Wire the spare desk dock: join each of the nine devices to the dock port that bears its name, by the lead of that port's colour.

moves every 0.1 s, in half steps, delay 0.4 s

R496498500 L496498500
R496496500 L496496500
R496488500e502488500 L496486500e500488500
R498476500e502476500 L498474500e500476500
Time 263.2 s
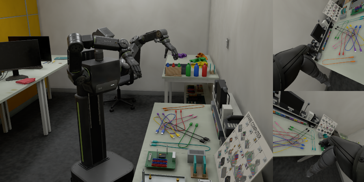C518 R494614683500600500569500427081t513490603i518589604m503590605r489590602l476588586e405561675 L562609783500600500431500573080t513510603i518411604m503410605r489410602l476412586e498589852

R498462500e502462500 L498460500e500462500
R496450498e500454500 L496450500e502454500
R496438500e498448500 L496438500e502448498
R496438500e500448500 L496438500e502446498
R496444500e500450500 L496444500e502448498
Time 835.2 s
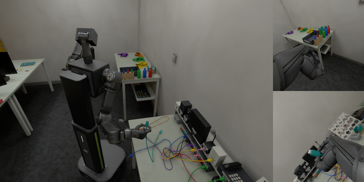C533 R519668401563512577577500437005t510527590i516550592m505538552r492536547l481536543e444692445 L391686621545587479458500409004t515473591i515449592m506464562r492466556l482467550e380581595

R591562588475524526500e567536615
R594556591477526525500e572526620
R594554591479526526500e580514630
R592556590480528528500e581500635
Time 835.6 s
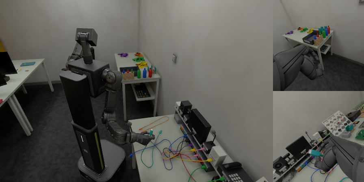C533 R529689408565537566571500430005t510527590i516550592m505538552r492536547l481536543e452700460 L391686621545587479458500409004t515473591i515449592m506464562r492466556l482467550e380581595

R589562589482528528500e590482645
R585570588482528530500e591466652
R581576587484528531500e591446652
R580580589483528533500e578434636
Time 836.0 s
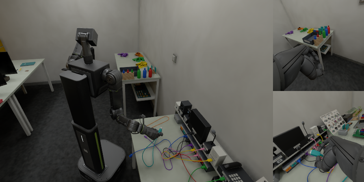C533 R546700424567555549559500420004t510527591i516551592m505538552r492536547l481536543e466703483 L391686622545587479458500409004t515473591i515449592m506464562r492466556l482467550e380581595

R581580587485526533500e573426616
R585580580483524533500e576422590
R591580571482522530500e586418566
R594578559479518526500
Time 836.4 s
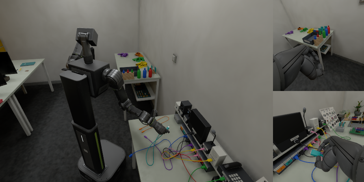C533 R561714440563571531544500410004t510527591i516551592m505538552r492536547l481536543e482695509 L391686622545587479458500409004t515473591i515449592m506464562r492466556l482467550e380581595

R593576547480514520500
R576570534486510513500e595428492
R558562523492508508500e577446474
R537552516497508503500e550474467
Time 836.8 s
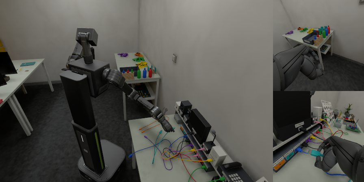C533 R576729453551585514530498405004t510528591i516551592m505538552r492536547l481536543e496681522 L391686622545587479458500409004t515473591i515449592m506464562r492466556l482467550e380581595

R525542508e524500465
R512528503500504500500e505514474
R504516499e498514485
Rt506522485i504477482r500500499e498508493
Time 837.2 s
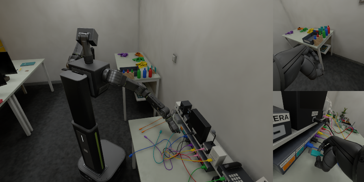C533 R590741459545589503524492403004t510528591i516551592m505538552r492536547l481536543e511671519 L392686622545587479458500409004t515473591i515449592m506464562r492466556l482467550e380581595

Rt505518489i503481486m500500499r500501498l500500499
Rt504514493i502485490
Rt503513493i502486491
Rt503513493m500500501r500500501l501500500
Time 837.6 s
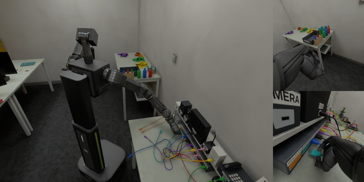C533 R593746460545589502521492403004t509528591i516551592m505538552r492536547l481536543e512673515 L391686622545587479458500409004t515473591i515449592m506464562r492466556l482467550e380581595

hold
hold
hold
R496498499
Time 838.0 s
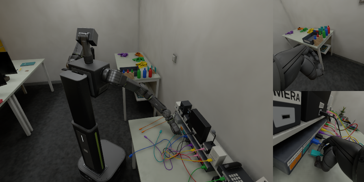C533 R593746460545589502521492403005t510527590i516550593m505538551r492537546l481536542e512673515 L391686622545587479458500409004t515473591i515449592m506464562r492466556l482467550e380581595

R494496498
hold
hold
hold
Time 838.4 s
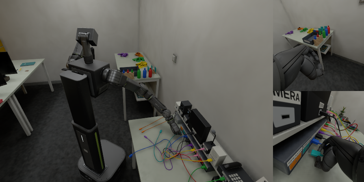C533 R592746460545589502521492403005t510527590i515550592m505538552r492537547l482536542e512673515 L392686622545587479458500409004t515473591i515449592m506464562r492466556l482467550e380581595

Rt503512495i502487492r500499500l500500501
Rt503510496i502489493
Rt503508497i500491495
Rt503507497i498493496
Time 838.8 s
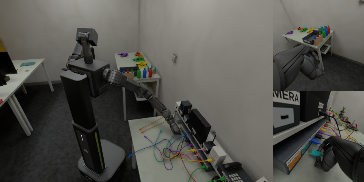C533 R592746460545589502521492403005t510527590i515550592m505538552r492537547l482536542e512673516 L391686622545587479458500409004t515473591i515449592m506464562r492466556l482467550e380581595

Rt503506497
Ri501493496
hold
Rt502506498i501494497
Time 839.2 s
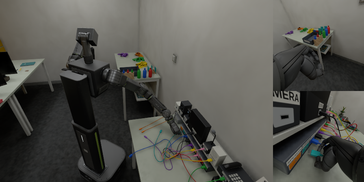C533 R592746460545589502521492403005t511526591i515550592m505538552r492536547l481536543e512673516 L391686622545587479458500409004t515473591i515449592m506464562r492466556l482467550e380581595

Rm500499501
Rr500500501l501499501
Rm500499501
Rt502510496i502490495m500500501
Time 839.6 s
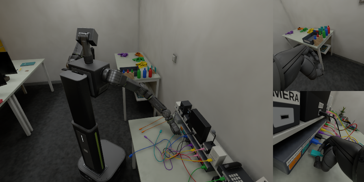C533 R592746460545589502521492403006t511526590i515550592m505538552r492536547l481536543e512673516 L391686622545587479458500409004t515473591i515449592m506464562r492466556l482467550e380581595

Rt503514493i503487492
hold
Rm500500499r500500499l500500499
hold
hold
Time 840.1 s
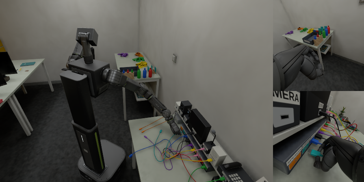C533 R592746460545589502521492403005t511526591i515550592m505537554r492536548l482535544e512673516 L391686622545587479458500409004t515473591i515449592m506464562r492466556l482467550e380581595

R501498498502506501500
R502498499504512501500
R506498500508520502500
R508498500510524503500
R506496500508522502500
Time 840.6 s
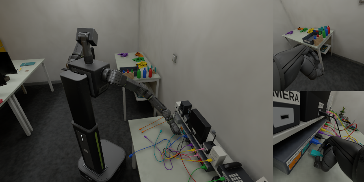C533 R592746460545589502521492403005t512526590i515550592m505538553r492536547l482535543e511673516 L391686622545587479458500409004t515473591i515449592m506464562r492466556l482467550e380581595

R504496499506516502500
hold
R500498500502504501500t502514494l500501500
hold
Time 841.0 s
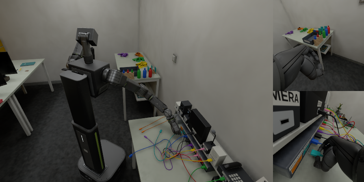C533 R594746460544590501509497400005t512526590i515550592m505538553r492536547l482535543e512674513 L391686622545587479458500409004t515473591i515449592m506464562r492466556l482467550e380581595

hold
hold
hold
hold
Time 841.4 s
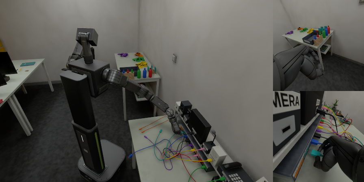C533 R594746460543590500504498400005t511526590i515550592m505538553r492536547l482535543e513674512 L392686622545587479458500409004t515473591i515449592m506464562r492466556l482467550e380581595

R498498499501504498500
R500498500503508497500
hold
R502498499
R504498499501500498500
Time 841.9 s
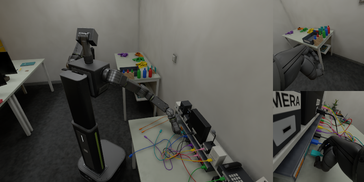C533 R594746460543590500503498400005t511526591i515550592m505538553r492536547l482535543e513674512 L392686622545587479458500409004t515473591i515449592m506464562r492466556l482467550e380581595

R504498499
R504498501
R506498502
R506498502501500498500
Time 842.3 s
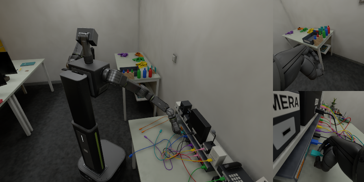C533 R595746460544590500500500400005t511526591i515550592m505538553r492536547l482535543e513674511 L392686622545587479458500409004t515473591i515449592m506464562r492466556l482467550e380581595

R506500502501500496500t503516492i503484490
R504500501t505518490i504482487
Rt506520488i504480485
Rt507522486i505478483
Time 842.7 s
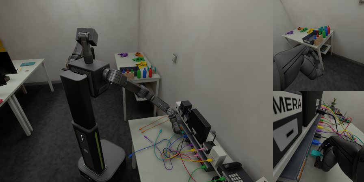C533 R596746460545589500500500400005t510527590i515550592m505538553r492536547l482535543e513674510 L391686622545587479458500409004t515473591i515449592m506464562r492466556l482467550e380581595

Rt507525484i505477481
Ri505476480
Rt508526482i506475478
R504498501499496496500t509527481i506474477
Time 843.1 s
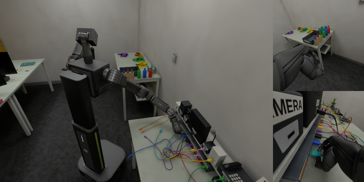C533 R596746460546589500500500400004t509527590i515550592m505538553r492536547l482535543e513675510 L391686622545587479458500409004t515473591i515449592m506464562r492466556l482467550e380581595

R506496502500494492500t509527480
R509496504500494492500i506474476
R513496505500496494500
hold
